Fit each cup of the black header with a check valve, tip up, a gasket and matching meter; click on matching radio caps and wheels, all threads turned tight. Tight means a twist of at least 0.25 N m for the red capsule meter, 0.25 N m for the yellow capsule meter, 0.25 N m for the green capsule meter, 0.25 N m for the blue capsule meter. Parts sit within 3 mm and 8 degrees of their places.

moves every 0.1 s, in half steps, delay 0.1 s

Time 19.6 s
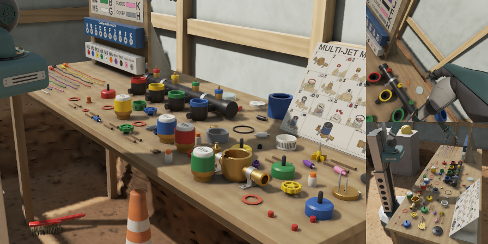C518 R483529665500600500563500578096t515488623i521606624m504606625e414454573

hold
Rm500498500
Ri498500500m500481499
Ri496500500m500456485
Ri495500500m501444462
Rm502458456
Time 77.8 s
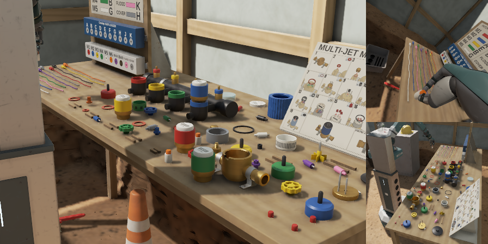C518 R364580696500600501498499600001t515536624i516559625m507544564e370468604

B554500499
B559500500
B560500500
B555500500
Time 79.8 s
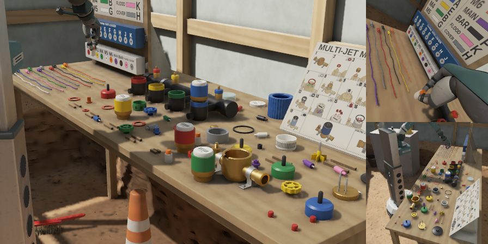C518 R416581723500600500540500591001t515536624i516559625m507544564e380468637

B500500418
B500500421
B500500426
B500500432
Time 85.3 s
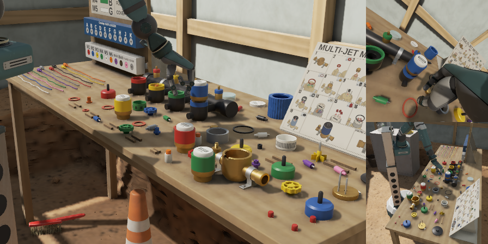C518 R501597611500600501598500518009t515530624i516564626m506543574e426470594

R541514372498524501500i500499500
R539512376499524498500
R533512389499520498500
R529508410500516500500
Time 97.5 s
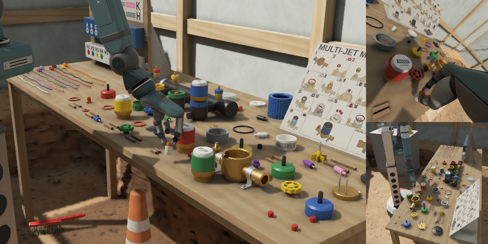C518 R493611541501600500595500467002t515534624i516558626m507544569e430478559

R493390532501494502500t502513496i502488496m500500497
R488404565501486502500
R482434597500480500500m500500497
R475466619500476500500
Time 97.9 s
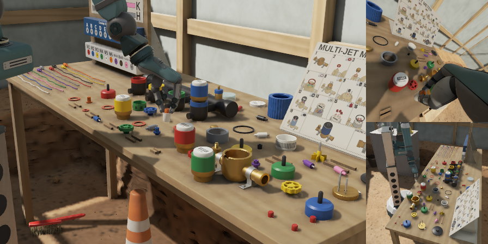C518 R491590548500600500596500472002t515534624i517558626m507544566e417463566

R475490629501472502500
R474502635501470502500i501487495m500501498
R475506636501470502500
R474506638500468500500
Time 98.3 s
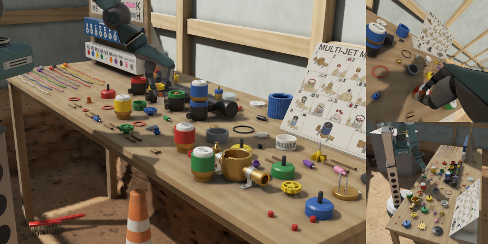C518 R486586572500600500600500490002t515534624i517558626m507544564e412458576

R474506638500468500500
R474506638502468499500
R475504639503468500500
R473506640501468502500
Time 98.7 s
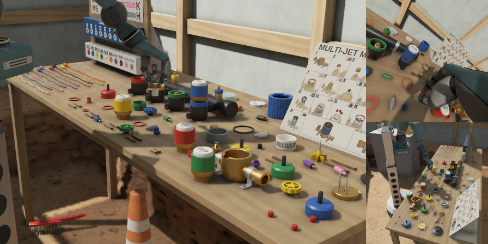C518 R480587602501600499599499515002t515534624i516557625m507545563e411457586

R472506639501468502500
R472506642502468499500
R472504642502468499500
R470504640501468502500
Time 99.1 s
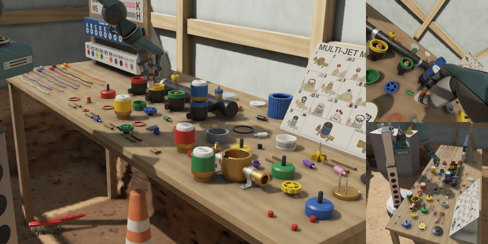C518 R475588628500600500593500537002t515534624i516557625m507545563e410458597

R472506639501470502500
R470506640503472500500
R469506638502472499500
R469504638502472499500
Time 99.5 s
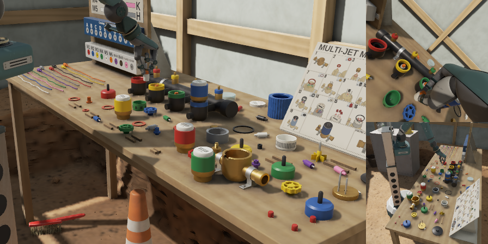C518 R470588655500600500583500556002t515534624i516557625m507545563e409461609

R469506638500474500500
R469506638501476502500
R469506638503478500500
R470508636502478499500
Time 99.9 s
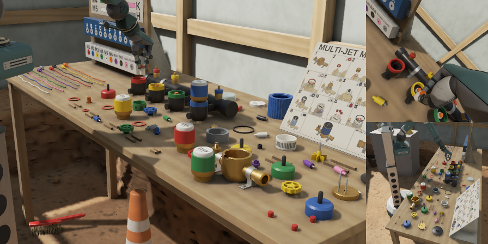C518 R464589682500600499572501570002t515534624i516557625m507545563e407466620

R472512632502480499500
R475522612500484500500
R479532587500488500500
R485536555502492499500
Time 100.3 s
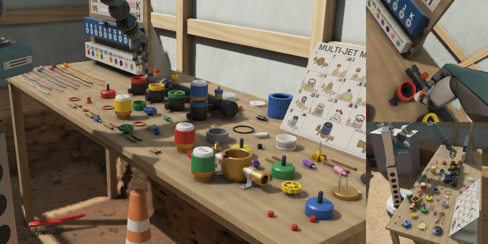C518 R459592706500600499562501579002t515534624i516557625m507545563e407475632

R493532527
R497520510
hold
hold
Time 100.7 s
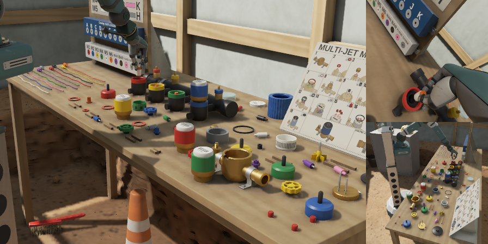C518 R458598711500600500560500580002t515534624i516557625m507545563e407481638

hold
R498516501
R498532501
R498546501
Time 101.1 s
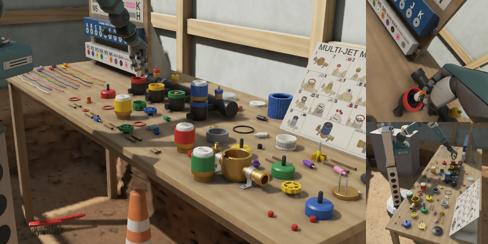C518 R458600712500600500560500580002t515534624i516557625m507545563e408482638

R500550503
R498540501
R499526498500500500500
R500510500
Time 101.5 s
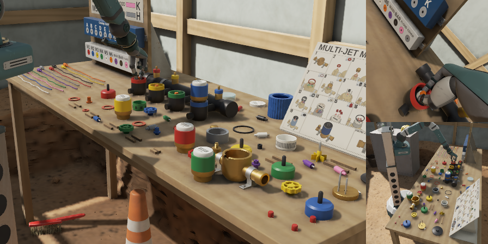C518 R458608712500600500560500580002t515534624i516557625m507545563e410488641

R500504500
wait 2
R500500500t501507498i501494498
R500498500t500501500i500500501
R500488500t500498500i500502500
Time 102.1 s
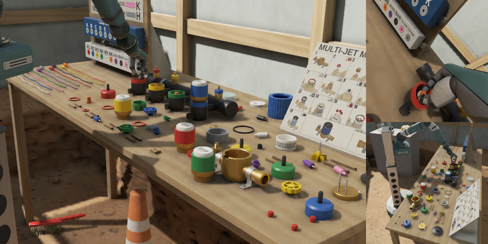C518 R458609712500600500560500580002t515534624i516557625m507545563e410489641

R500474500t500496500i500504500
R500454500t500496500
R500444500
R499460498t500499500i499502500m500500502
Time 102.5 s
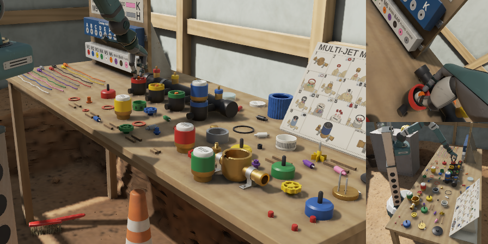C518 R458604712500600500560500580008t515531624i516561626m507545562e409485640

R500484500m500498507
Rm500499505
Rm499499507
Ri500501499m500500502
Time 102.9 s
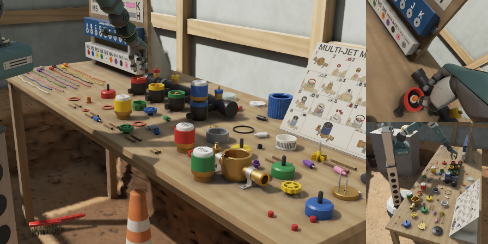C518 R458599712500600500560500580009t515530624i515563626m507544568e408482638

Rt500496501i500507501m500500501
Rt500483502i499520502m500500501
Rt500469501i499533500m500500502
Rt500464498i500534497m500499503
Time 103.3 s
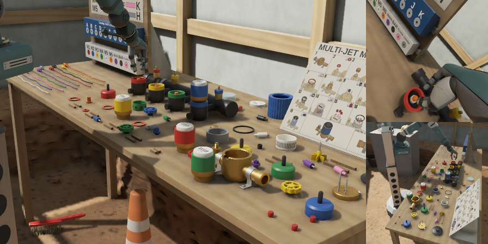C518 R458599712500600500560500580018t515525625i515571627m507544570e408482638

Rt500473497i501523496m500500504
hold
hold
hold
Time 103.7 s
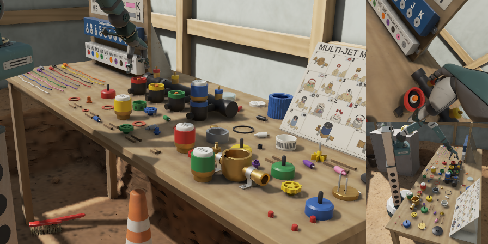C518 R458599712500600500560500580069t515490624i515604624m507543574e408482638

hold
R481500491500498500500t500510502i500493501
R458502483500496500500t500516501i500487501
R432502475500492500500t500515499
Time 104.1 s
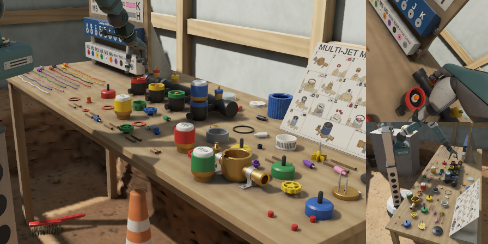C518 R455599711500600500559500581063t515493624i515598626m506543575e407481638

R414502471500490500500t500510495
R400504464500488500500t500509489i500494490
R390504461500486500500t501511484i500491484
R386504459498484501500t501507490i501491486
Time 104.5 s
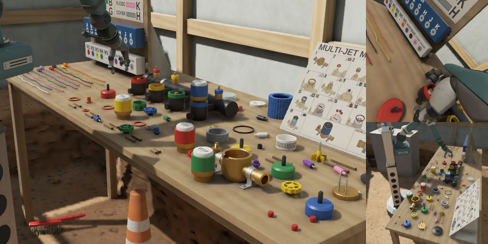C518 R440600705500600500554499584043t515508620i515587624m507543575e401475637

R385504460498484501500t500503498i500499500m500500499
R385504460498482501500t500501497i500499497
R386504462500482500500t500501499i500499499
R398504465500482500500t500504498i501494496m500500498
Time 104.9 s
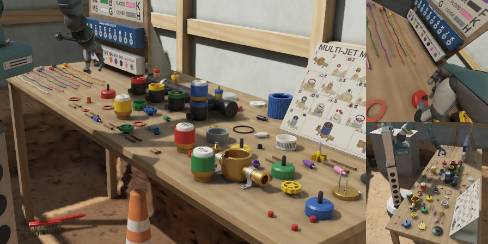C518 R415600696501600500542500591031t516515610i516579613m507543574e391468635

R417502474498486501500t500507499i501493498m500500497
R440502482498490501500t500500499i500501500m500500501
R460502489500494503500t500501499i500501500m499500500
R479502495t500496499i500504498m500500502
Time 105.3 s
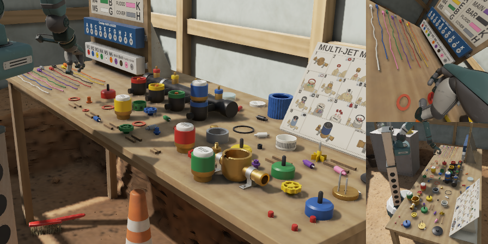C518 R400601690500600500533500594026t516519608i516576611m506543573e384465634

R492500499500498500500i500502497m500500501
hold
hold
R500524500
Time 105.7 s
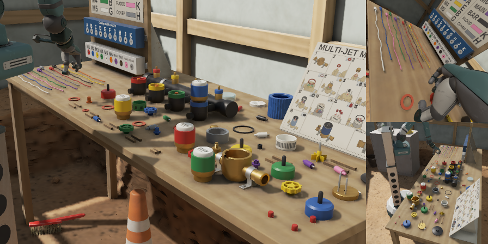C518 R398601690500600500532500595030t516516607i516578608m506543574e383465634

R501552502498500501500
R501580502
R500592503
R500588500
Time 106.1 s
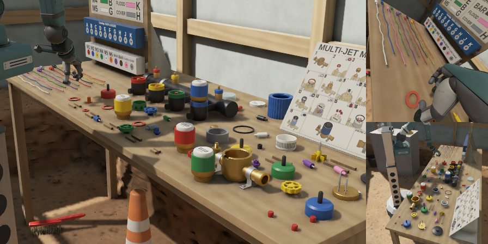C518 R398613690500600499532501595030t516516607i516579608m506543574e385472641

R500570500
R500548497
R499528498
R500512500
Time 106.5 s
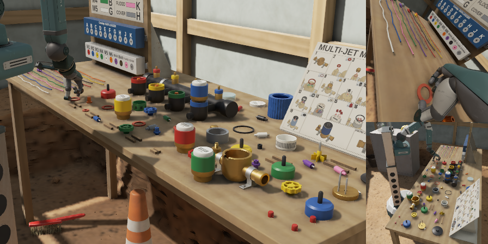C518 R398626690500600499532501595030t516516607i516579608m506543574e388485651

hold
hold
Rt500504499i500495500
hold
Rt501506499
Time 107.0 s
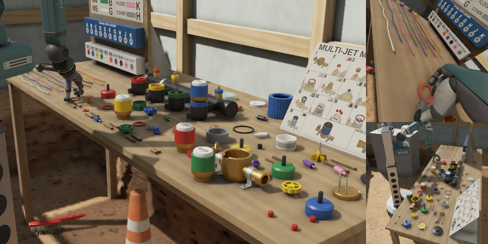C518 R398626690500600500532500595029t516516607i516578607m506543574e389486651

Ri501495500
Rt500501500i500499500
Rt500502499i501496499m500500497
R499496498
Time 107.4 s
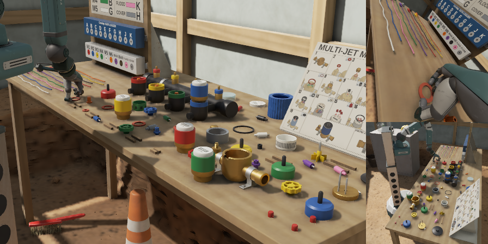C518 R398627690500600500532500595025t517519606i516575607m506543574e389486651

R500482500t500503499m500500497
R500458500m500500497
R502434499502500499500
R502408499m500500497
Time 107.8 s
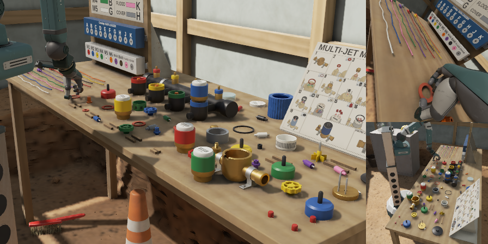C518 R398624690500600500532500595024t517520606i517574607m506543571e388483649

R506384501
R527382510500506500500t500503500i500496499m500500497
R561404523498512501500
R593444534498518501500
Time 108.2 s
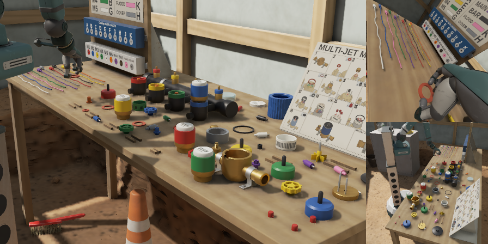C518 R400601691500600501533499594024t516520606i517574607m506544567e384466635

R615488543500520500500m500501498
R623520544500520500500
R628532543500520500500
R628534541500518500500
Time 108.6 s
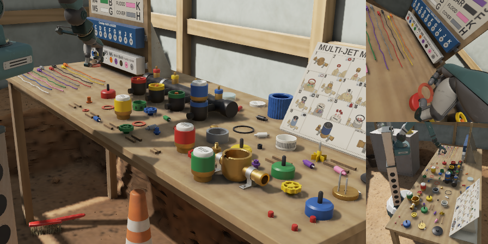C518 R421596699500600500546500589025t516519607i516574607m506544565e392467633

R628536541502516499500
R617534539502514499500
R601530533502512499500
R578524525502508499500
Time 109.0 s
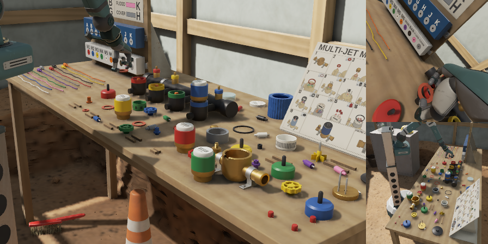C518 R445603707499600500556501583025t516519607i516574607m506545564e404479638

R553516516500504497500
R530510508502502499500
R514504502502502499500
hold
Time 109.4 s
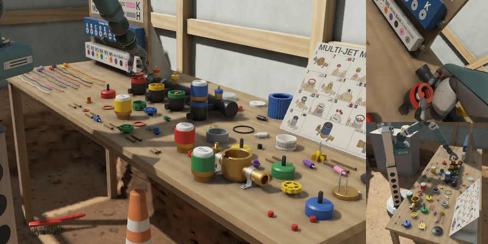C518 R457606712500600500560500580025t516519607i516574607m506545564e409486640

hold
hold
R500512500
R500522500
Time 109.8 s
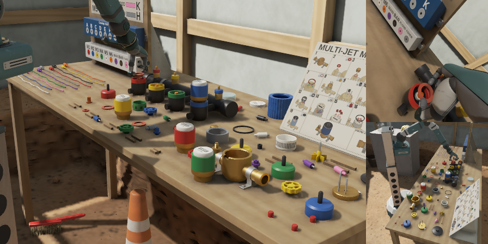C518 R458607712500600500560500580025t516519607i516574607m506545564e410487641

R500524500
R500516500
R500508500
hold
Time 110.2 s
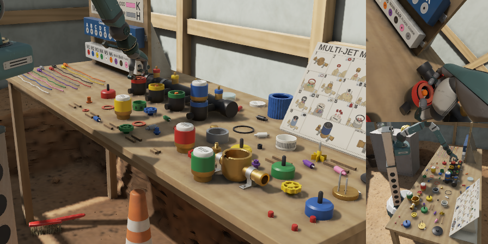C518 R458611712500600500560500580025t516519607i516574607m506545564e410489642

hold
R500500500t500502500i500498500
R500498500t500500501i500499500
R499488498t499498500i500502500
R497476492t499497501i499503500
R489460478t500497500i500504500m500500502
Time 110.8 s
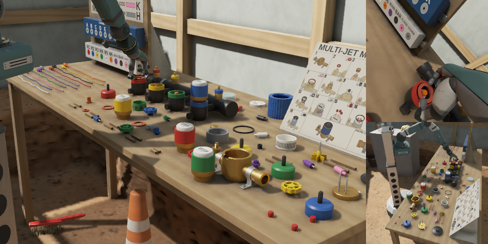C518 R458610711500600500560500580025t516519607i516574607m506545564e410489641

R481454460m500499505
R468460432498502501500m500500506
R455474407498504501500m500500506
R447488393500506500500m500500505
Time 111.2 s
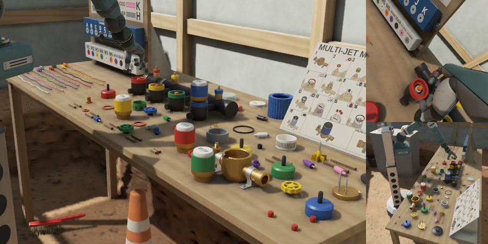C518 R454602703501600500560500580030t516516607i516578607m506544569e407479636

R446498391500506500500
R446504388498506501500
R449504392498506501500m500500501
R454504405498506501500
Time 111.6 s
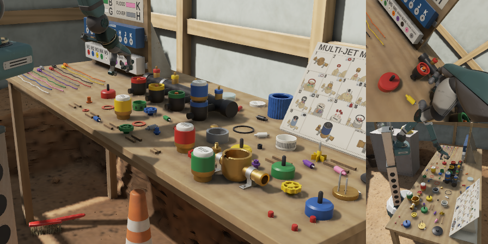C518 R443600681501600501564499577030t516516607i516578607m506544573e403468627

R464504423498506501500
R476502446
R484502465498502501500
R493500483
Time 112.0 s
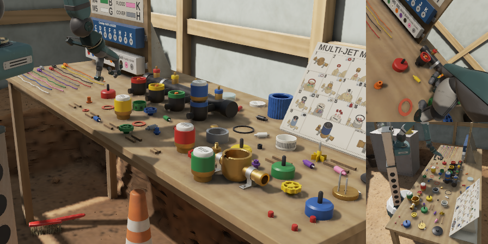C518 R436601666500600500567500575030t516516607i516578607m506544574e402464622

hold
hold
R502502499500500500500
hold
